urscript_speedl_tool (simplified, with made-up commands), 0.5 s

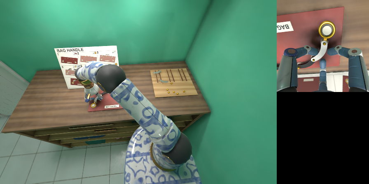R -307 691 421, -1 100 0, -86 0 51, 28, tips 0 -22 132, 19 11 132, -19 11 132. Base. Head -6 56. Camera 711, 0 82 57, 100 0 0

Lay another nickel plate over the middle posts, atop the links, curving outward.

speedl(in_tool([-0.048, -0.034, -0.084, 0.01, -0.01, 0.09]), a=5)
rq_move(202)
set_thumb([0.000, -0.002, 0.000])
set_index([0.003, 0.001, 0.000])
set_middle([0.000, 0.000, 0.000])
set_base([0.000, 0.000, 0.000])
set_head([0.00, 0.00])
